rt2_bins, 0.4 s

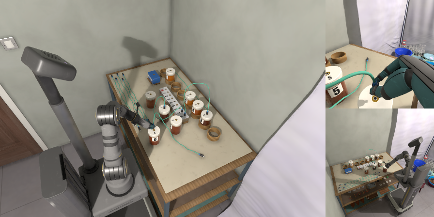R 356 241 182, 68 13 -72, 18 -98 0, 3, tips 10 27 105, 13 48 106, 5 38 53. Base. Camera 59 -500 1187, 30 61 -73, 90 -43 0

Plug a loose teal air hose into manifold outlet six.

0 129 127 117 138 125 127 255 128 128 128 128 128 128 128 128 128 128 128 128
